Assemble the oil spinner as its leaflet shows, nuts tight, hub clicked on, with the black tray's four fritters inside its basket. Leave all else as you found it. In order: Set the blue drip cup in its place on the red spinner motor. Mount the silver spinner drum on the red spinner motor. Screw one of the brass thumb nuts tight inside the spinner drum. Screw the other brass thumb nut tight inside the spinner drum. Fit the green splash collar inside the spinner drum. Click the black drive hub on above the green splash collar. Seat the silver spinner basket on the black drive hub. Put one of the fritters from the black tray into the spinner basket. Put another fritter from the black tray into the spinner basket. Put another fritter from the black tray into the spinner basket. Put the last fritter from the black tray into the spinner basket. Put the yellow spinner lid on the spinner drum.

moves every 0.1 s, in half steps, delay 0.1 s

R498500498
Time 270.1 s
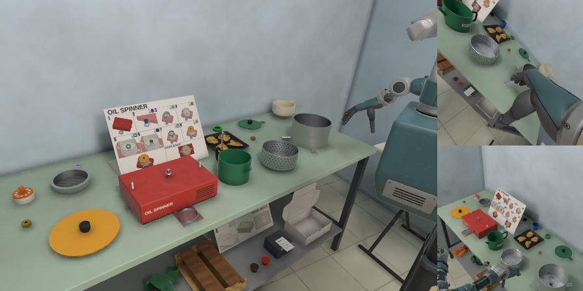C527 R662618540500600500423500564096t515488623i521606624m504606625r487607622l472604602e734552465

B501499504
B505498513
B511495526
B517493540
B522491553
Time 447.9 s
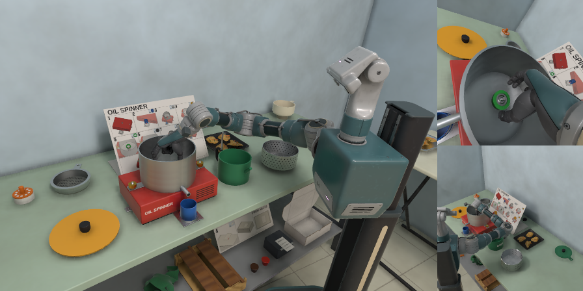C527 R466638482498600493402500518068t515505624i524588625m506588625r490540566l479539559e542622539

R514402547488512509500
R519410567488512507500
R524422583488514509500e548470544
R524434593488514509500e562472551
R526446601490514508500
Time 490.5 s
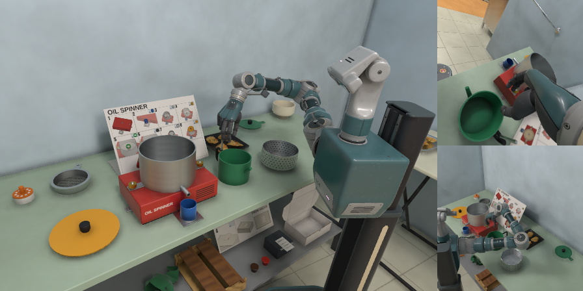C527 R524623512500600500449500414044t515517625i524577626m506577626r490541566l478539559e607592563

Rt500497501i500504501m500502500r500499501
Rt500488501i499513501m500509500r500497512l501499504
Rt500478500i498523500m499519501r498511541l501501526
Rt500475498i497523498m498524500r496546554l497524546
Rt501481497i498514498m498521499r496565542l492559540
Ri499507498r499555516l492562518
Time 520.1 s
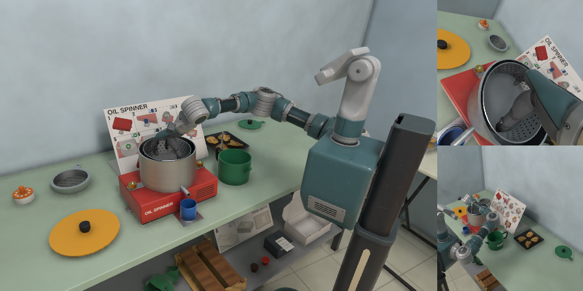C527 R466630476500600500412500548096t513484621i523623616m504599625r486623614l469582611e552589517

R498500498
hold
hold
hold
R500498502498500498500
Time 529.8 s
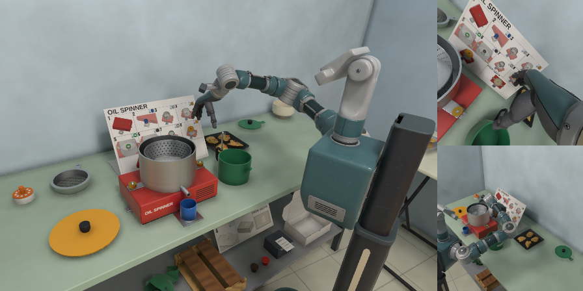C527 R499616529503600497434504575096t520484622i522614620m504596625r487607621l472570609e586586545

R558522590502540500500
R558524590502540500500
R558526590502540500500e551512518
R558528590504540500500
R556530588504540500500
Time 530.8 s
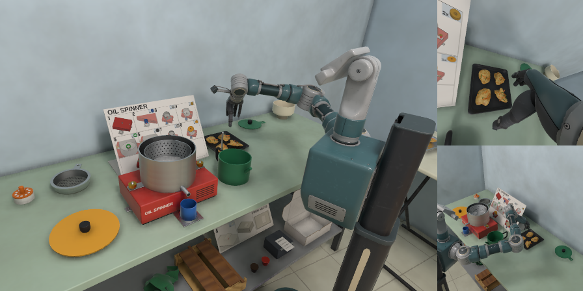C527 R527633575501600499498501600096t520484622i522614620m504596625r487607621l472570609e609595554

R541574560502540500500
R532580549504538500500
R519576529502532500500
R511568512502524500500
R504550502502514500500
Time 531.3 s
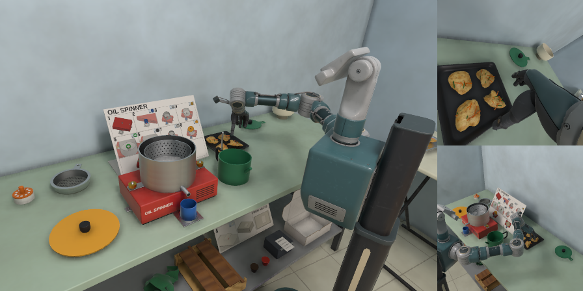C527 R535652588500600499530501596096t520484622i522614620m504596625r487607621l472570609e611602555

R502536498e496508500
R500518498e498504498
Re500500500
hold
hold
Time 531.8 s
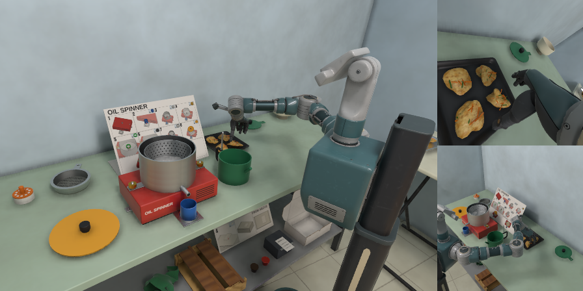C527 R536658588500600500534500594096t520484622i522614620m504596625r487607621l472570609e610605555

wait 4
R500498496
hold
hold
hold
Rt499501500i501497501m500501500r500491501l500498500
Rt497502501i501494503m501505500r500467497l503486495
Rt496503501i502493503m502508500r502440474l507471479
Rt496503501i501494503m502509500r503444449l507471461
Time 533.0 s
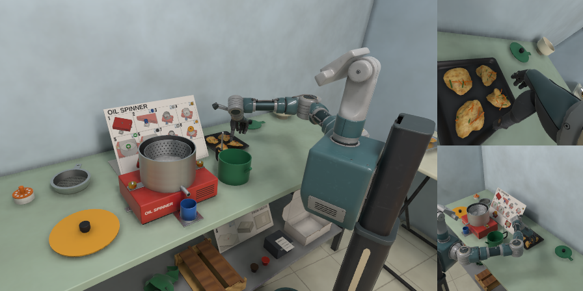C527 R535658588501600500533500594096t518485622i522611622m505599625r487585621l474561607e610605555

Rr503468453l504484461
Rl501496474
Rl499502490
Rr500500498l500500497
Rr500500498l500500498
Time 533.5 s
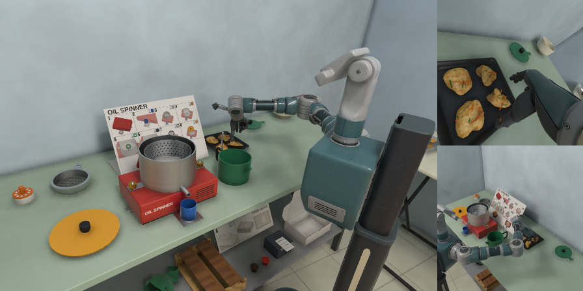C527 R535658588501600500533500594096t515488623i523606624m506606625r490540569l479539562e610605555

Rr500500498l500500498
Rr500500498l500500498
Rr500500498
Rl500500499
Rr500501499
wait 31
R502508498t500504501i500497501m500499500
R502520500t500512501i500491501m500493500
R502530500500500502500t500517501i500486501m500488500
R502534500t500514501i501488500m500488500
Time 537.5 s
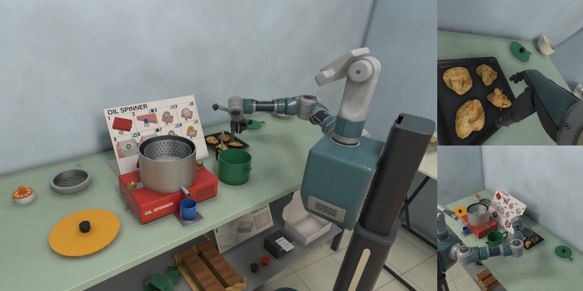C527 R536660588501600500533500594096t515492624i523602625m506605625r490540566l478539560e610606555

R502536498t500506500i501490500m500488500
R502534498500502500500t500505500i500496500m500490500
R500528498i500496500m500495500
R500520498t500501500i500501500m500500499
R500510498t500506500i500498500m500499500r500500499l500500499
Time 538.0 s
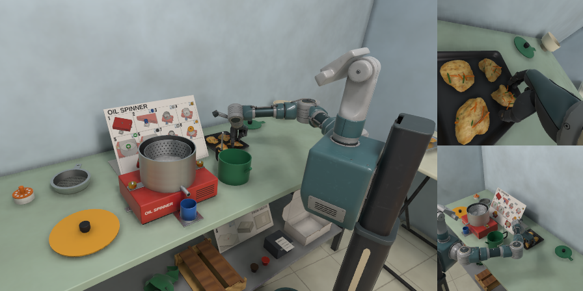C527 R536669589500600500534500594065t515507624i524587626m506587625r490540566l478539560e610610554

Rt500511500i500495500m500496500r500500497l501500497
Rt500515499i499492500m500493500
Rt500496500i500499500m500499500r500500501l500500501
Rl500500502
hold
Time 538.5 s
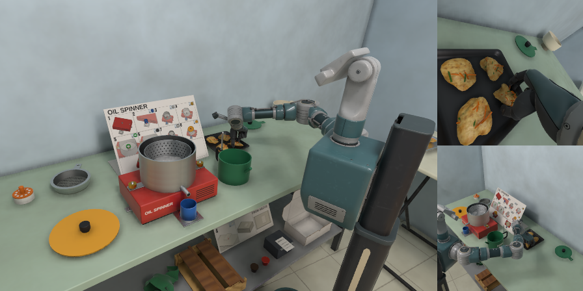C527 R536671589500600500534500594048t516519624i523581626m506582625r490540564l479539558e609611554

Ri500502500
R502502498
R502504498
R500498498
Rm500501500
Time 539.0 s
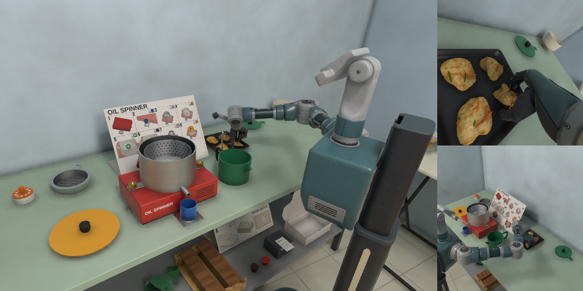C527 R536671589500600500534500594061t515508624i524585626m506584625r490540566l479539560e609611554

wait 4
Rt500501500
Rt500506500i500495500m500494500
Rt500512500i500489500m500488500
Rt500512500i500489500m500488500
Rt500511500i500489500m500490500
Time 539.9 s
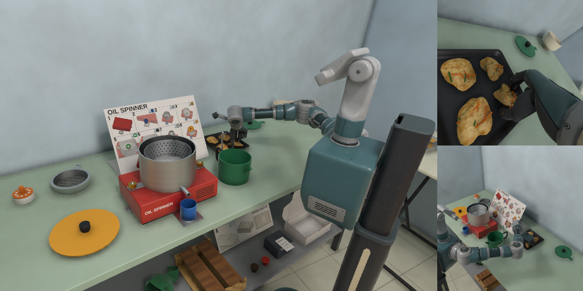C527 R536671589500600500534500594052t515513625i524580626m506580625r490540566l479539560e609611554

Rt500502500i500498500m500499500
Rt500507499i500496499m500497499r500500498l500501498
Rt500511497i499493498m500494498r500500497l501500497
hold
R500490496t501509498r500500497l501500497
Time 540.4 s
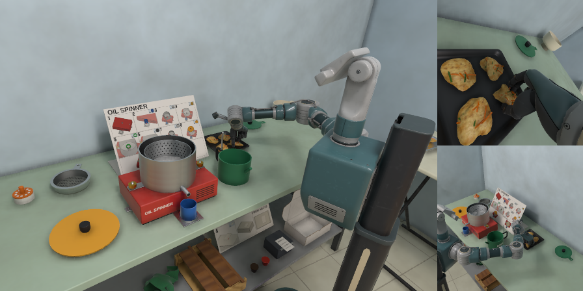C527 R536671589500600500534500594031t515525624i524571625m506570624r490540564l479539558e609611554

R500476496i500496500m500497500r500500497
R500456496500496500500i500496500l500500498
R500438496500492500500m500497500r500500497l500500498
R493420488500486500500l500500498
R487408477500482500500t500501500m500498500r500501497l500501498
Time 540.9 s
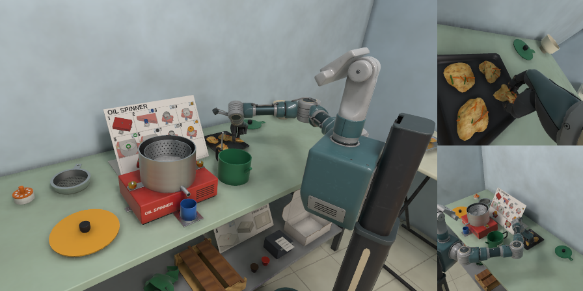C527 R535663589500600500532500595021t516530623i523567625m507566624r490540560l479539554e610608555

R476402461500478500500t500500501i500498500m500499500e500462500
R468406445500476500500t500499501i500499500r499502500l500501500e488458497
R457414432500474500500r499501502l500500502
R453426422500474498500t500501500r500500503l500500503
R446432416500474500500t500501500m500500501r500499503
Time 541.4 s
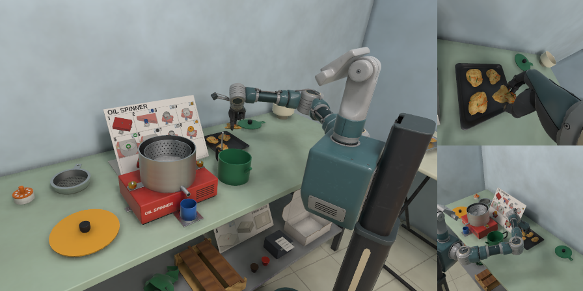C527 R529641578500600500513500599024t515527624i523567625m507565625r490542559l479540553e609599554

R446444410500474500500r500499503l501499502
R444452408500474500500t500501500l501499502e453474486
R442456406500474500500r500500502e447472482
R440462405500476500500l500500502e445470478
R440466403500476500500r500500501e445458472
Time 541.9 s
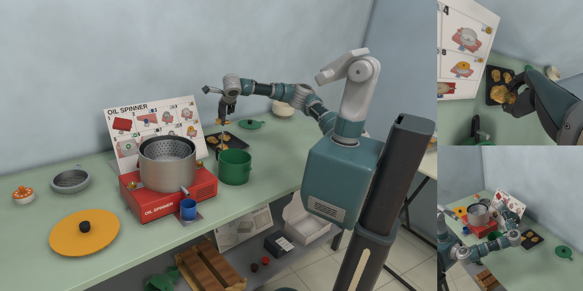C527 R515627557500600500490500600026t515526624i523567625m507566626r490541563l479539557e597592551

R440470403500476500500r500500501e443460468
R442470402500474500500t500501500e440472467
R440472403500474500500e438482465
R440472403500474500500e438482461
R440472403500474500500r500500501e438482457
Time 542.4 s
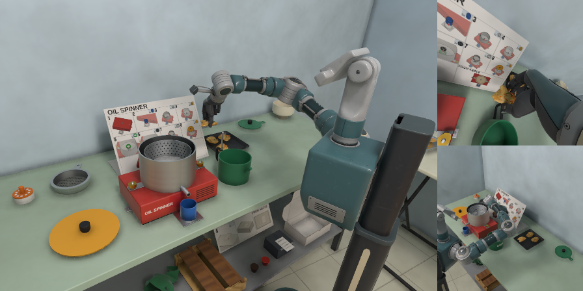C527 R500619533500600500469500595026t515525625i523567625m507566626r490541564l479539558e582584543

R440472401500474500500e440484453
R440474401498476502500e440486449
R440476401498476502500e442486444
R440478403500474502500
R438482401500474500500
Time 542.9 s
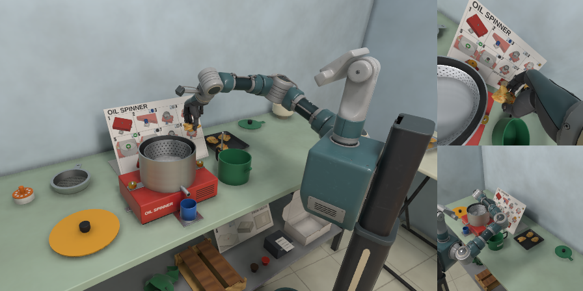C527 R484613508500600499449501586026t515525625i523567625m507566626r490541565l479539558e566579530

R438490401500474500500
R438498399500476500500
R442514404500476502500e457492432
R448530414500476502500e465492439
R463546438500480502500e476508463
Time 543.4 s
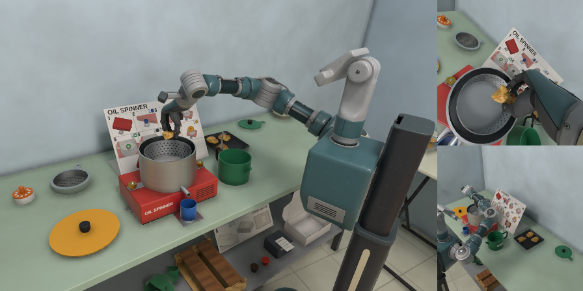C527 R468611483501600500431501572026t515525625i523567625m507566626r490541565l479539558e553578512

R478556465500484502500e483526489
R493556486
R500544496500496500500
R502526498
hold
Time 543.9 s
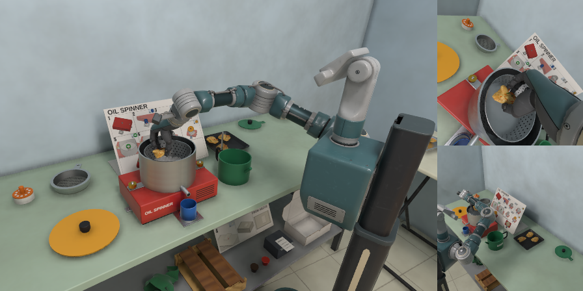C527 R462624475500600500423500564026t515525625i523567625m507566626r490541565l479539558e549582508

R502502500
hold
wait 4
R504500500
hold
hold
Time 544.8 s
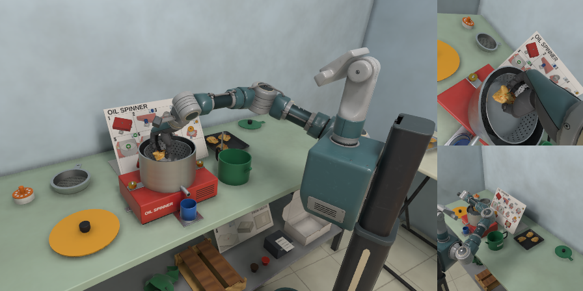C527 R462625475500600500423500564026t515525625i523567625m507566626r490541565l479539558e549583509

hold
R500516494
R498532490
R495548486
R497552488
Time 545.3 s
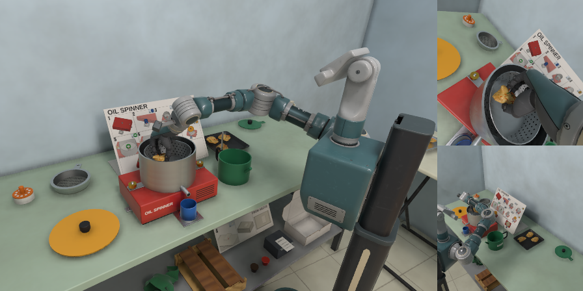C527 R462629474501600500423500564026t515525625i523567625m507566626r490541565l479539558e548584509

R500544492
R502532498500500502500
R502516500
hold
hold
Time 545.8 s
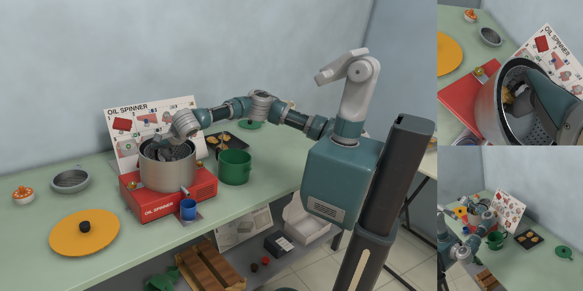C527 R462638473500600500423500564026t515525625i523567625m507566626r490541565l479539558e547590509

hold
Rt500501500i501500500m500501500
Rt500496500i500505500m500506500l500500501
Rt500491500i500510500m500511500r500500501
Rt500490500i500511500m500512500
Ri500508500
hold
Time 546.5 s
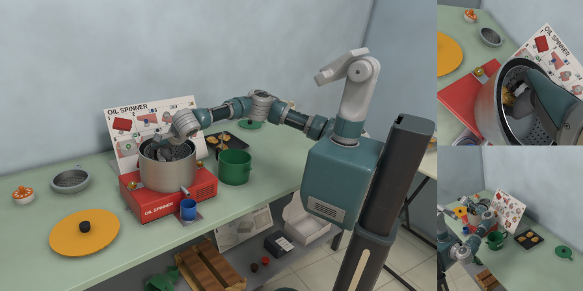C527 R462638473500600500423500564043t515518625i524576625m507576626r490541566l478539559e547590509

hold
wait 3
R500498498
R500496498
R502488498e502488498
R502474498
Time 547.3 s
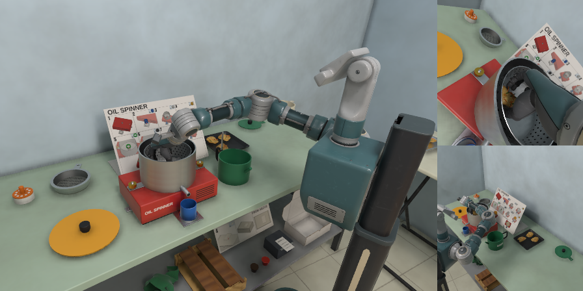C527 R462638473500600500423500564050t514514625i524579625m507580626r490541566l478539559e547590509

R502456500500498500500
R502438500500496500500
R509424512500492500500
R517412527500488500500
R530416551500484500500e540464546
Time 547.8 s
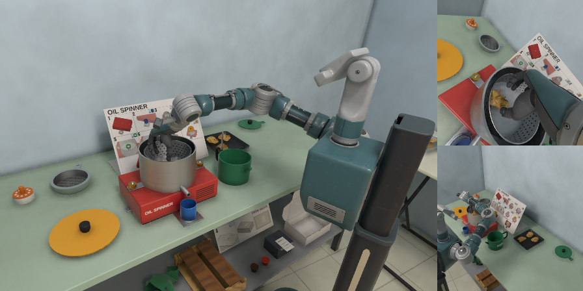C527 R462624474500600500420500561050t515514625i524579625m507580626r490541566l478539559e549583509

R543434574500482500500e555474570
R552462592500480500500e568490585
R557486604500480498500
R559506604500480498500
R556518602500482500500
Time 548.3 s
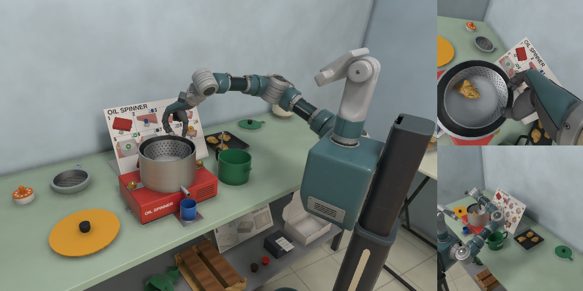C527 R474612496500600500412500547050t515514625i524579625m507580626r490541566l478539559e563578526

R556526598500482500500
R556532598500482500500e581536565
R554534596500480498500e585534556
R554538596500480498500e582538548
R554540596500482500500e582544542
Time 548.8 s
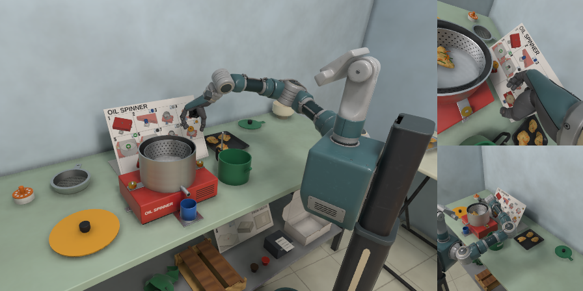C527 R488620521500600500405500531050t515514625i524579625m507580626r490541566l478539559e584587545

R554540596500482500500e584542536
R554540596500482500500e579538529
R554540594500482500500e569534521
R552542594500482500500e565532515
R552544594500480500500
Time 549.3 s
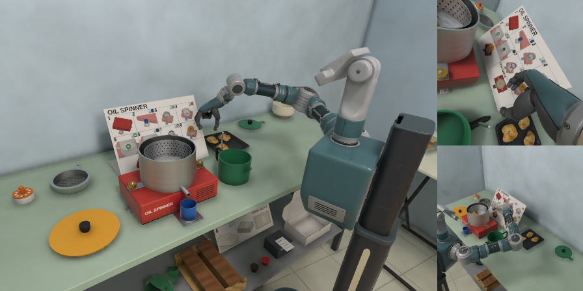C527 R502630546500600500401500516050t515514625i524579625m507580626r490541566l478539559e604597553

R552548594500480500500
R552550592500482500500
R550556588500482500500
R546558580500482500500
R537562564502484500500e518526499
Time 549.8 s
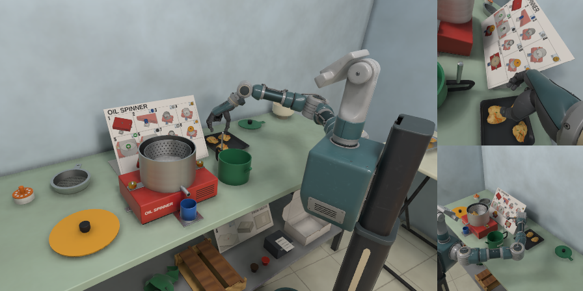C527 R515644570500600499400500499050t515514625i524579625m507580626r490541566l478539559e617605555

R526560543502486500500e506520500
R515554523
R506544508500496498500
R502526500
R500512496
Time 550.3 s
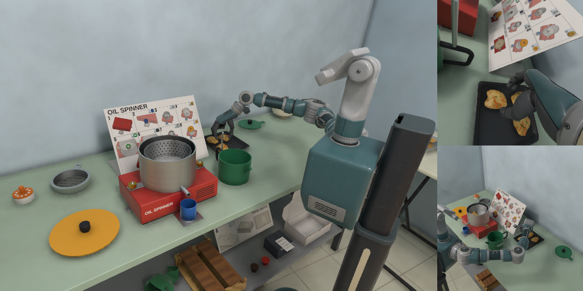C527 R519657579501600499400501491050t515514625i524579625m507580626r490541566l478539559e619611555

hold
hold
hold
R502510494t500495500i500505500m500504500
R502522492502500502500t500490500i500510500m500510500
R502532492
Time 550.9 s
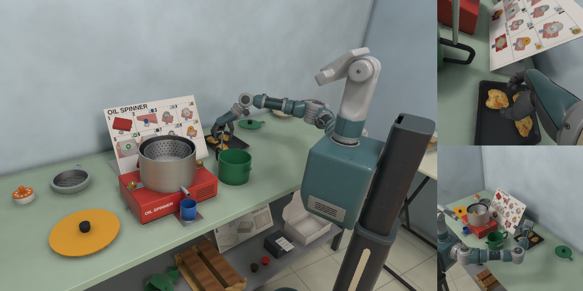C527 R519659578501600500400501491054t514512625i524582625m507582626r490541566l478539559e619612555

R502534492
R500538494
R500538496
R500530496
R502520496
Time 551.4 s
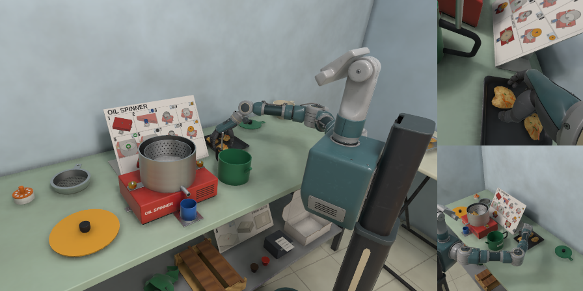C527 R519669578500600500400500491070t514504625i524589625m507589626r490541566l478539559e620616555

R502510496
hold
hold
R500500498t501504500i500494500m500494500
Rt501509500i500489500m500489500
R500498498t500510500i500488500m500488500
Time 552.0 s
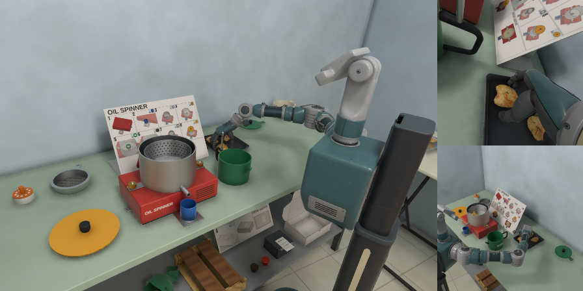C527 R519671578500600500400500491066t515506625i524586625m507587626r490541566l478539559e620617555

Rt500510500i500488500m500488500
Rt500509500i500495500m500494500
Rt500509500i500495500m500494500
Rt500500499i500499500m500498500
Rt500504499i500494500m499494499r500500499l501500499
